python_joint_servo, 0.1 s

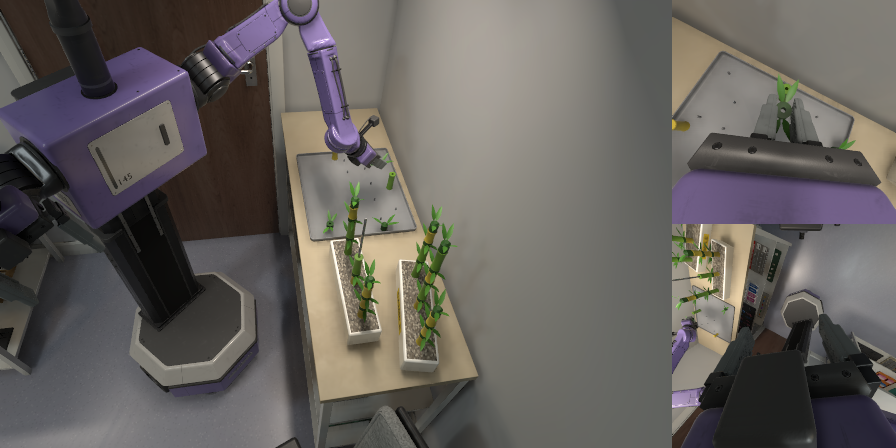R joints 154 68 67 103 -3 -132 101, 402 -292 526, 14 26 -96, -17 -94 -28, 94. L joints 148 47 -15 117 31 58 124, 437 560 143, 31 64 -71, 90 -44 0, 22. Torso joints 832. Base. Camera 856 -340 1014, -33 54 -77, 81 59 6
right.servo_j([2.685, 1.186, 1.174, 1.799, -0.049, -2.296, 1.762])
right.gripper.move(0.094)
left.servo_j([2.579, 0.822, -0.265, 2.043, 0.544, 1.017, 2.156])
left.gripper.move(0.022)
torso.move(0.832)
base.move(0.000, 0.000, 0.000)

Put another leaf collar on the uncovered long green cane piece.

left.servo_j([2.628, 0.705, -0.136, 2.099, 0.758, 1.134, 2.065])
left.gripper.move(0.016)
